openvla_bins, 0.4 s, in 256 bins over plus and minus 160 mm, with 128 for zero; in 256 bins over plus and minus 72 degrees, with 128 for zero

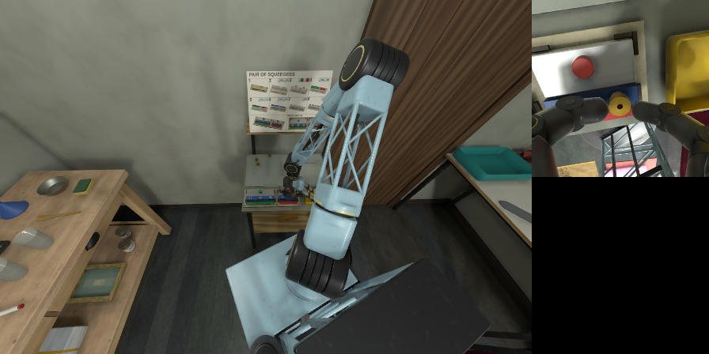R 163 110 1051, 11 64 76, 98 6 -19, 24, tips 0 -25 158, 30 121 161, 0 22 160, -30 123 158. Camera 936, 0 -63 -78

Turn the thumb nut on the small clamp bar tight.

129 127 129 128 81 70 41 128 128 128 128 129 127 128 128 128 128 129 127
